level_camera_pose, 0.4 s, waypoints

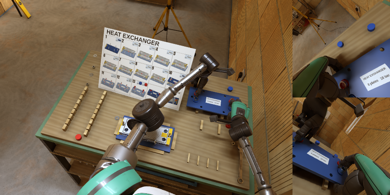R 417 836 539, 14 90 40, 35 -43 84, 42, tips 15 21 124, 25 78 125, 5 77 125, -10 43 56, -22 42 50. L 278 836 654, -15 92 -36, -16 -38 -91, 46, tips 15 -16 124, 24 -77 125, 6 -77 126, -10 -43 56, -22 -42 51. Base. Camera 907, 3 81 59, 100 -4 0
R604709385514590540535457584042t500500500i500500500m500500500r500500500l500500500 L569709414485592464484462409046t500500500i500500500m500500500r500500500l500500500 B500500500

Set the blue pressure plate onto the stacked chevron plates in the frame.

R599698360513591540535458584026t505537487i496480496m501483495l501499500 L565698389484592464484462409030t500492499i499508499m500507498r500501500
